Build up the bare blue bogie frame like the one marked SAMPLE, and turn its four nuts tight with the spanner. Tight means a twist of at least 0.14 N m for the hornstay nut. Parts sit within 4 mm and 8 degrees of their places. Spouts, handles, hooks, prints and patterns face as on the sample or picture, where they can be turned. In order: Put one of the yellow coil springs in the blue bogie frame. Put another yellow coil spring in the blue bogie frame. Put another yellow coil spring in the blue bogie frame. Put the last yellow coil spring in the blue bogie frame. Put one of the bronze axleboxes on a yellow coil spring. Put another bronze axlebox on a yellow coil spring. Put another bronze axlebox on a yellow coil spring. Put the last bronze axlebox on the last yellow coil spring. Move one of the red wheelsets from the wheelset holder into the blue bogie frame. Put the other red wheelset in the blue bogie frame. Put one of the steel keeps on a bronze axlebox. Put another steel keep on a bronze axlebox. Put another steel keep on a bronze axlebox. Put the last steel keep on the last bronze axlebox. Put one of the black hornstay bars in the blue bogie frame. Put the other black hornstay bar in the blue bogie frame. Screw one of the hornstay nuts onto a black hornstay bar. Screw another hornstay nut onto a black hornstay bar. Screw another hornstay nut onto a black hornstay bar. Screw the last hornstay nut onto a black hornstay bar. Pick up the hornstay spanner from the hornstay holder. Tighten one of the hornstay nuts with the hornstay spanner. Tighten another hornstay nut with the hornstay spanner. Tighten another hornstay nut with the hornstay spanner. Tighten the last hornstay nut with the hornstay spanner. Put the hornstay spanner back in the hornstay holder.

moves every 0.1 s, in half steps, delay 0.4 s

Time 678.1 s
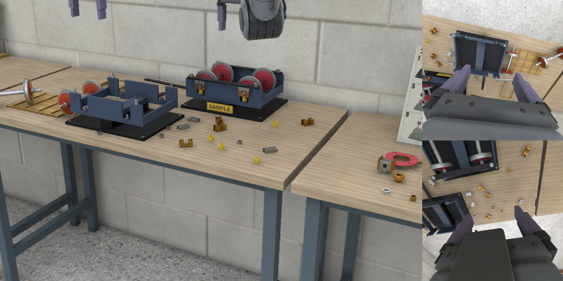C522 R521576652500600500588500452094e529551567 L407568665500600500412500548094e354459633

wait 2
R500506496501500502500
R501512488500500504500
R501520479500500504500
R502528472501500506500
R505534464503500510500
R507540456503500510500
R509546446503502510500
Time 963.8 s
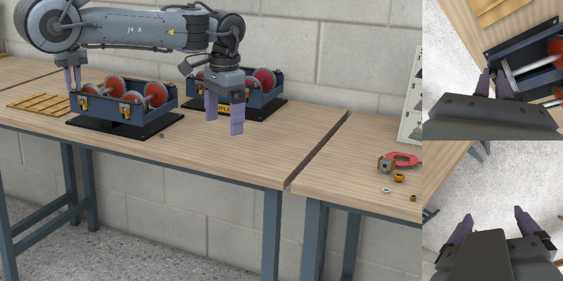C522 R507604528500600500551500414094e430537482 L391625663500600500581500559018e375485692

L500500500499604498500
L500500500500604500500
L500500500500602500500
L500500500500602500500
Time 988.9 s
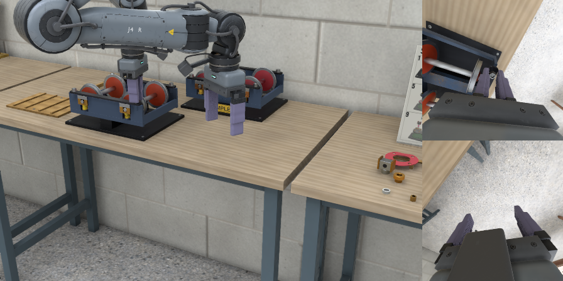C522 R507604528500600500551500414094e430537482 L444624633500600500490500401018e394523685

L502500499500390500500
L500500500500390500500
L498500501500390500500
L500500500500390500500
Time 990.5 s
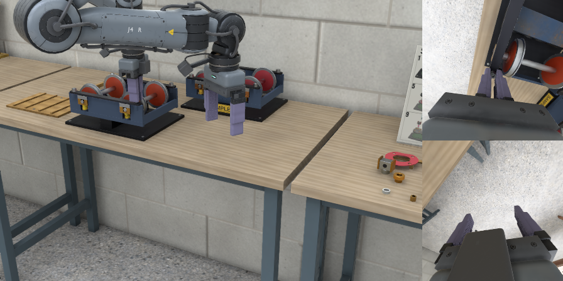C522 R507604528500600500551500414094e430537482 L444624633500600500554500584012e380531672

L500500500500610500500
L500500500500610500500
L500500500500610500500
L500500500500610500500
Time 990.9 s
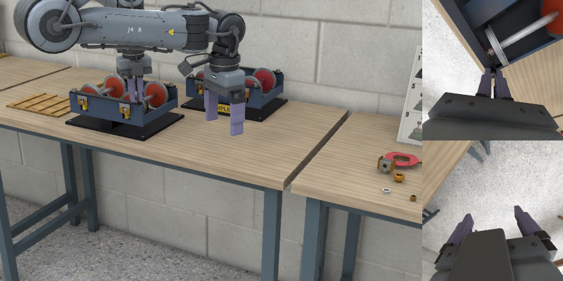C522 R507604528500600500551500414094e430537482 L444624633500600500599500516012e385528678

L500500500500610500500
L500500500500610500500
L500500500500610500500
L500500500500610500500
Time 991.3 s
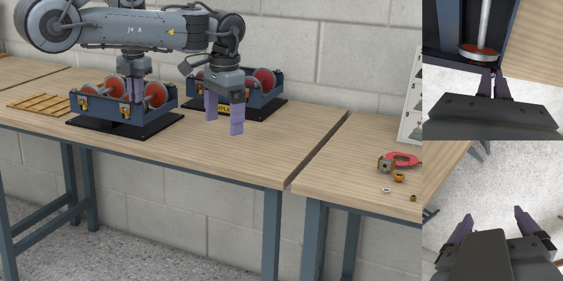C522 R507604528500600500551500414094e430537482 L444624633500600500578500437012e389526682

L500500500500610500500
L500500500500610500500
L500500500499610498500
L500500500499610498500
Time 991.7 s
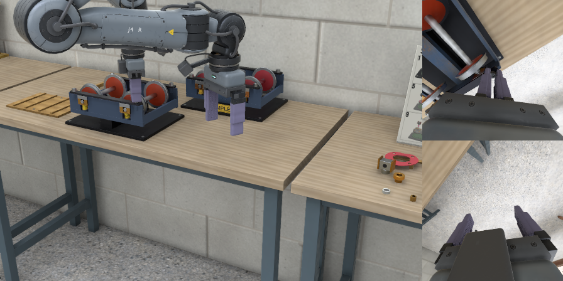C522 R507604528500600500551500414094e430537482 L444624633500600500505500400012e393524685

L500500500500610500500
L500500500500602500510
L500500500500564500506
hold
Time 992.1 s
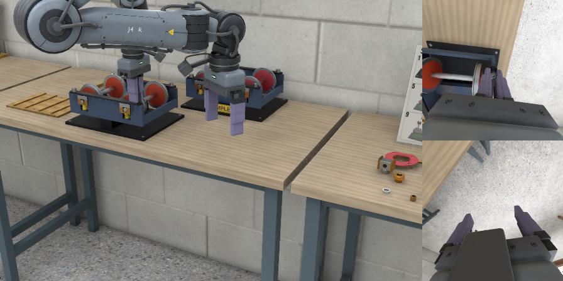C522 R507604528500600500551500414094e430537482 L444624633501600500429500429012e397522687

hold
L500500500500500500500
hold
hold
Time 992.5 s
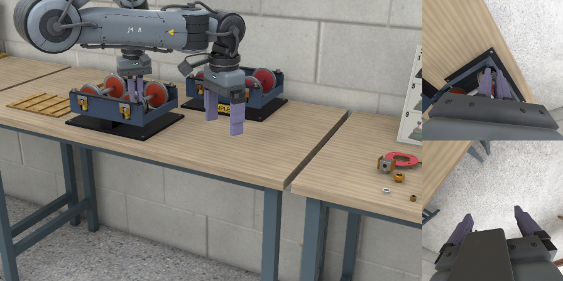C522 R507604528500600500551500414094e430537482 L444624633500600500404500471017e399521689

hold
L500500500500454500500
L500500500500406500500
L500500500500392500500
L500500500500390500500
L500500500500390500500
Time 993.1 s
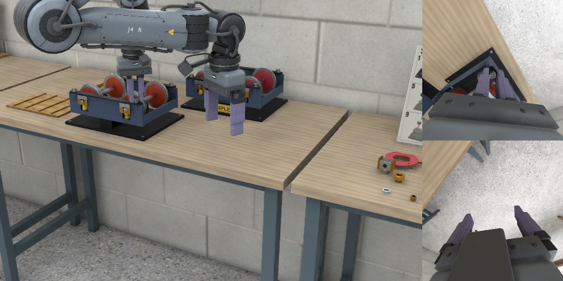C522 R507604528500600500551500414094e430537482 L445624633500600500409500458018e398521688

L500500500500390500500
L500500500500390500500
L500500500498390501500
L500500500498390501500
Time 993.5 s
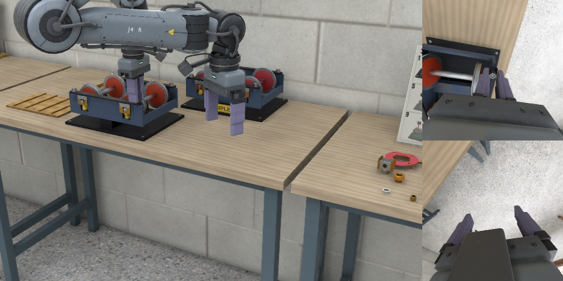C522 R507604528500600500551500414094e430537482 L444624633501600500470500405018e394523686

L500500500500390500500
L499500498501390502500
L499500498500390500500
L503500501500390500500
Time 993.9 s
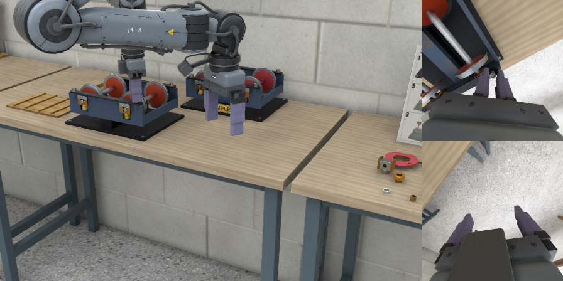C522 R507604528500600500551500414094e430537482 L444624633500600499551499414018e391525683

L501500502500390500500
L500500500500390500500
L499500498500390500500
L500500500500390500500
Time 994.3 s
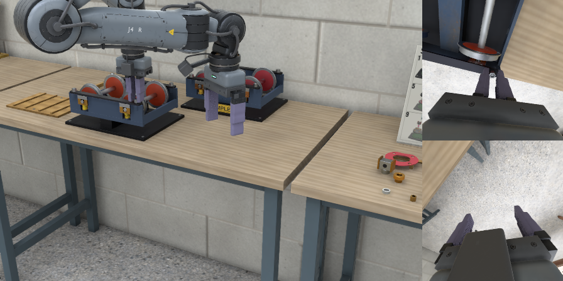C522 R507604528500600500551500414094e430537482 L444624633500600500598499480018e387527680

L500500500498390501491e485512478
L500500500498390501500
L500500500500406500500
L499500498500484500500
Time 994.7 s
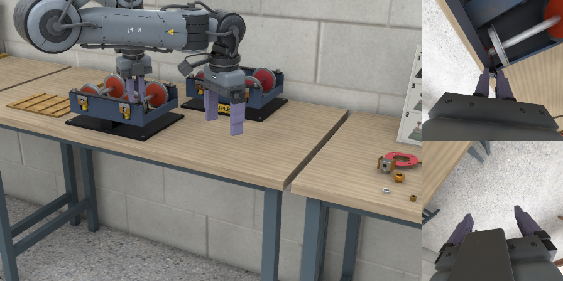C522 R507604528500600500551500414094e430537482 L444624633501600500580499559018e382529675

L500500500500566500500
L502500499500604500500
L502500499500610500500
L500500500500610500500
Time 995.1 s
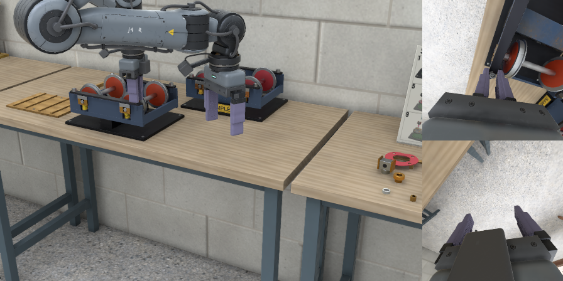C522 R507604528500600500551500414094e430537482 L444624633501600500539500592012e379531672

L500500500500610500500
L500500500500610500500
L500500500499610498500
L500500500499610498500
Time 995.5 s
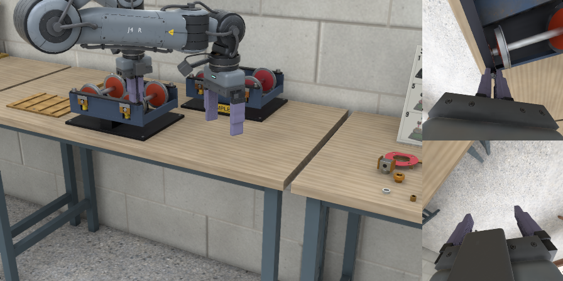C522 R507604528500600500551500414094e430537482 L444624633500600500593500536012e384529677

L500500500502610499500
L500500500502610499500
L500500500500610500500
L500500500500610500500
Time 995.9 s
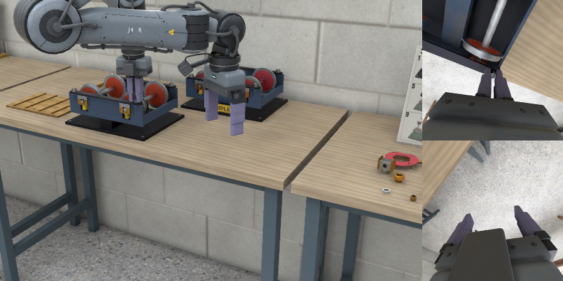C522 R507604528500600500551500414094e430537482 L444624633500600499589499455012e388526681

L500500500500610500500
L500500500500610500500
L500500500500610500500
L500500500500610500500
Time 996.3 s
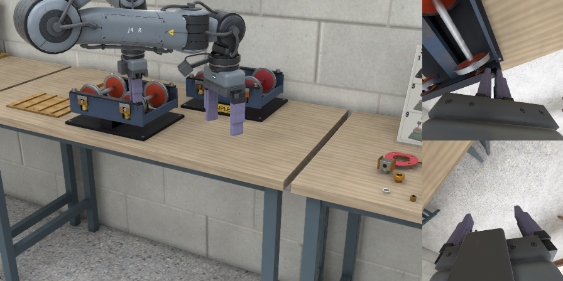C522 R507604528500600500551500414094e430537482 L444624633500600500526500403012e392525684

L500500500500610500500
L500500500500610500500
L500500500500602500506
L500500500500564500500
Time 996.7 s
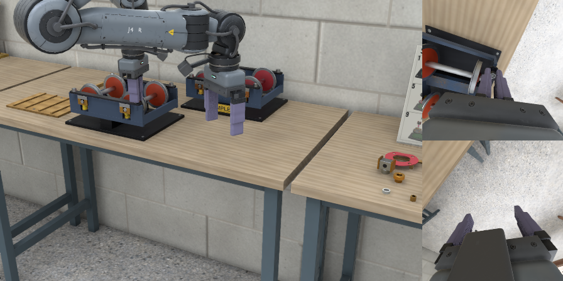C522 R507604528500600500551500414094e430537482 L444624633500600500446500416012e396523687

L500500500500522500500
hold
hold
hold
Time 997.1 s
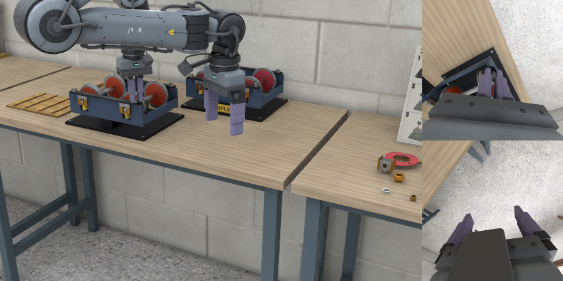C522 R507604528500600500551500414094e430537482 L444624633500600500405500470013e399522689

L500500500500454500500
L500500500500408500500
L498500501500392500500
L500500500500390500500
L500500500500390500500
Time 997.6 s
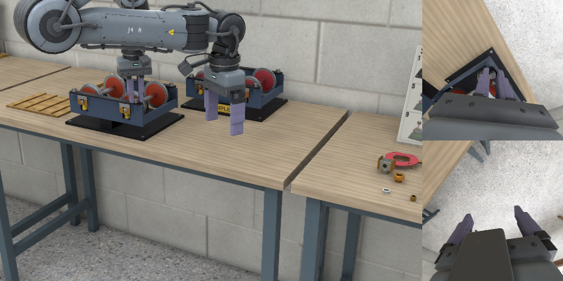C522 R507604528500600500551500414094e430537482 L445624633500600500409500458018e399522688

L500500500500390500500
L500500500500390500500
L500500500500390500500
L500500500500390500500
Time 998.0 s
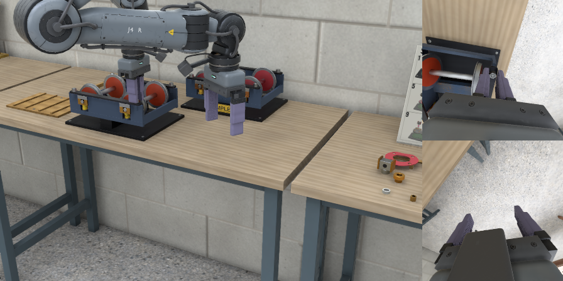C522 R507604528500600500551500414094e430537482 L444624633500600500470500405018e395523686

L500500500500390500500
L502500499500390500500
L502500499500390500500
L500500500500390500500
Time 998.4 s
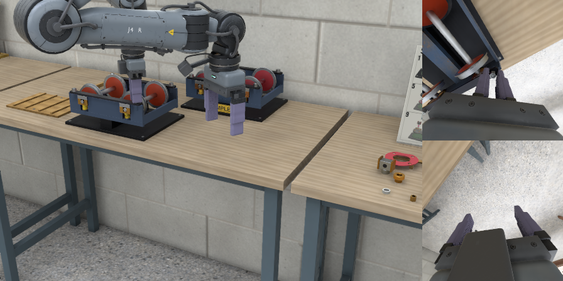C522 R507604528500600500551500414094e430537482 L444624633500600500551500414018e391525683

L498500501501390502500
L499500498500390500500
L502500499500390500500
L498500501500390500500
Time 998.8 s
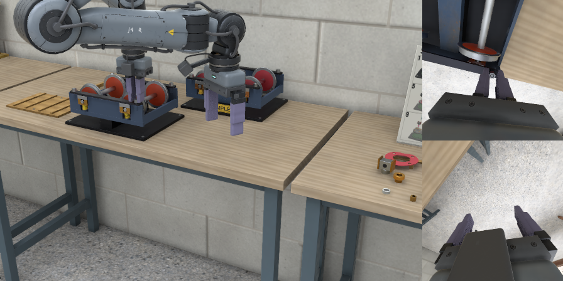C522 R507604528500600500551500414094e430537482 L445624633500600500598500480018e387527680

L500500500500390500491
L500500500500390500500
L500500500500406500500
L500500500500482500500
